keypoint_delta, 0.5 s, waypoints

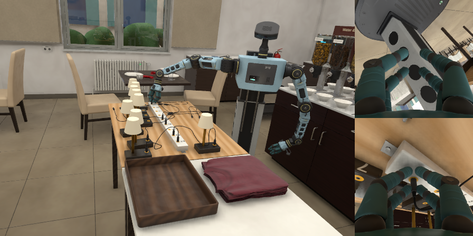R -151 611 1951, -17 93 -32, 85 -3 -53, 3, tips 19 -9 130, 19 10 131, -19 11 131, -19 -11 131. L 849 958 1878, -74 63 22, -62 -53 -57, 17, tips 19 17 131, 19 -17 131, -19 -16 131, -19 17 131. Base. Camera 1465, 2 36 93, 100 -7 0

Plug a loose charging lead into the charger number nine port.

R499497499498501504506501499t500499501i500500500m500472485r500525486 L499499500498499497503503502t500500499i500499499m500500500r500500500 B500500500
